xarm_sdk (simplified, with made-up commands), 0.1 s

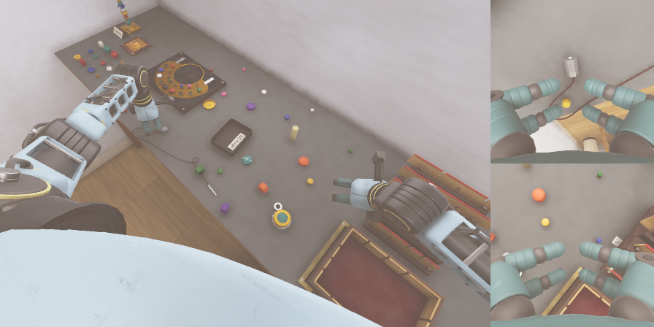R 432 -143 135, 48 15 -87, 30 -96 0, 14, tips 19 -15 109, 19 15 109, -19 16 109, -19 -15 109. L 475 519 25, -4 4 -100, -76 -65 0, 24, tips 19 20 109, 19 -20 109, -19 -20 109, -19 20 109. Base. Head 22 60. Camera 115 26 675, 46 19 -87, 37 -93 0
right.set_servo_cartesian([432.4, -142.8, 135.4, 179.9, -29.9, 17.3])
right.set_gripper_position(105)
right.move_thumb(18.6, -15.1, 109.1)
right.move_index(18.6, 15.0, 108.8)
right.move_middle(-18.6, 15.5, 109.0)
right.move_ring(-18.6, -15.3, 109.0)
left.set_servo_cartesian([474.8, 519.4, 25.0, 179.8, 3.2, -49.6])
left.set_gripper_position(180)
left.move_thumb(18.6, 19.8, 108.9)
left.move_index(18.6, -20.0, 109.1)
left.move_middle(-18.6, -20.0, 108.9)
left.move_ring(-18.6, 20.1, 108.9)
base.move(0.0, 0.0, 0.0)
head.move(21.9, 60.1)

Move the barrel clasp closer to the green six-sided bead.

right.set_servo_cartesian([432.5, -142.7, 135.4, 179.9, -29.9, 17.2])
right.set_gripper_position(107)
right.move_thumb(18.6, -14.6, 109.3)
right.move_index(18.6, 15.2, 109.0)
right.move_middle(-18.6, 15.4, 109.1)
right.move_ring(-18.6, -15.2, 109.1)
left.set_servo_cartesian([476.2, 516.8, 9.8, 179.7, 3.2, -49.1])
left.set_gripper_position(178)
left.move_index(18.6, -19.6, 109.0)
left.move_middle(-18.6, -19.3, 108.3)
left.move_ring(-18.6, 19.5, 109.1)
